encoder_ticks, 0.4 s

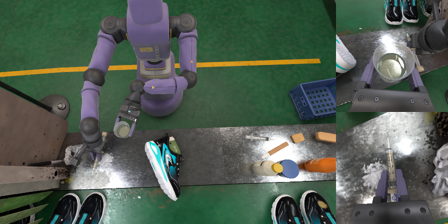R joints 94 22 -52 41 43 -74 -155, 627 -235 18, 55 -13 -83, -23 -97 0, 15. L joints 91 6 -70 90 19 -69 -121, 535 -108 97, 86 -36 -37, -39 -92 0, 54. Torso joints 147. Camera 692 66 776, -32 0 -95, 4 100 -1
3123,2300,1462,2517,2535,1209,288,15,3084,2112,1249,3072,2267,1267,673,54,147

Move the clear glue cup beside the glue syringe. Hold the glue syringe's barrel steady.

3122,2299,1461,2514,2535,1211,287,0,3024,2055,1205,2928,2195,1401,691,49,147
